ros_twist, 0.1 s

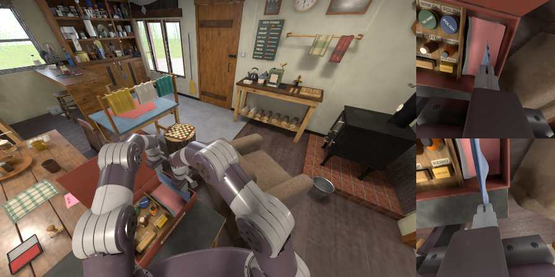R 427 63 242, -1 1 -100, 77 -64 -1, 3. L 555 202 245, 1 3 -100, 77 -64 -1, 2. Base. Camera 28 -10 894, 77 -10 -63, -13 -99 0

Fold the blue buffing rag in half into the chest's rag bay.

right_twist: {linear: {x: 0.085, y: 0.035, z: -0.015}, angular: {x: -0.03, y: -0.02, z: 0.05}}
right_gripper: {position: 0.004}
left_twist: {linear: {x: 0.088, y: 0.034, z: -0.012}, angular: {x: 0.04, y: -0.08, z: 0.04}}
left_gripper: {position: 0.000}
cmd_vel: {linear: {x: 0.000, y: 0.000}, angular: {z: 0.00}}
